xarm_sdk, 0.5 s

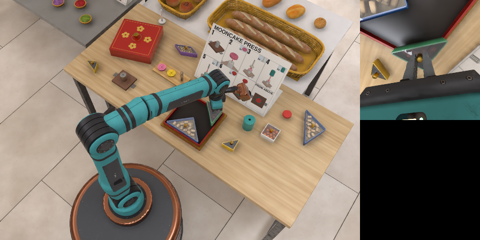R 473 -348 84, 0 0 -100, 92 39 0, 14. Base. Camera -411 -443 1536, 47 14 -87, 25 -97 -2
arm.set_servo_cartesian([472.9, -348.4, 84.4, 179.8, -0.1, 113.3])
arm.set_gripper_position(105)
base.move(0.0, 0.0, 0.0)

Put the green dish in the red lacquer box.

arm.set_servo_cartesian([472.7, -350.3, 79.5, 179.8, 0.0, 113.5])
arm.set_gripper_position(0)
base.move(-0.1, -0.1, 0.0)
